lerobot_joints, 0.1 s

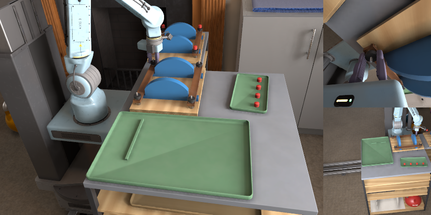R joints 1 4 36 131 -17 53 131, 326 177 59, 0 0 -100, 95 -31 0, 25. Torso joints 239. Base. Camera 638 -971 654, -21 79 -58, 98 21 -6
{"j1.pos": 0.7, "j2.pos": 4.2, "j3.pos": 35.8, "j4.pos": 131.4, "j5.pos": -17.3, "j6.pos": 52.7, "j7.pos": 131.3, "grip.pos": 34, "t1.pos": 238.6, "forward.pos": 0.0, "left.pos": 0.0, "turn_left.pos": 0.0}

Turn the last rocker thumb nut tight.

{"j1.pos": -0.7, "j2.pos": 3.4, "j3.pos": 33.3, "j4.pos": 132.3, "j5.pos": -16.3, "j6.pos": 52.3, "j7.pos": 152.9, "grip.pos": 0, "t1.pos": 238.5, "forward.pos": 0.0, "left.pos": -0.1, "turn_left.pos": 0.0}
